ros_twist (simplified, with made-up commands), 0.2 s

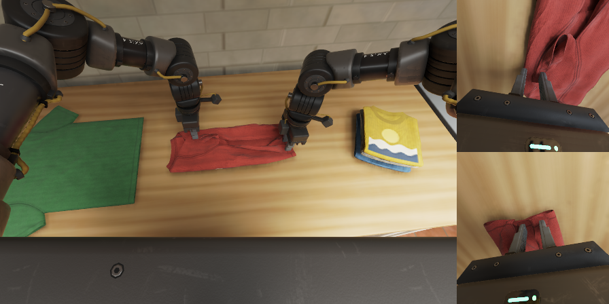R 506 -201 22, -1 0 -100, -99 -10 1, 26. L 550 117 28, -2 0 -100, -100 -10 2, 26. Base. Head 0 60. Camera 116 0 645, 50 0 -87, 0 -100 0

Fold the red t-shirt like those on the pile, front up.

right_twist: {linear: {x: 0.019, y: -0.002, z: 0.022}, angular: {x: -0.02, y: -0.04, z: 0.00}}
right_gripper: {position: 0.029}
left_twist: {linear: {x: 0.032, y: 0.006, z: 0.023}, angular: {x: 0.01, y: -0.04, z: 0.00}}
left_gripper: {position: 0.030}
cmd_vel: {linear: {x: 0.000, y: 0.000}, angular: {z: 0.00}}
head: {pan: 0.00, tilt: 0.00}
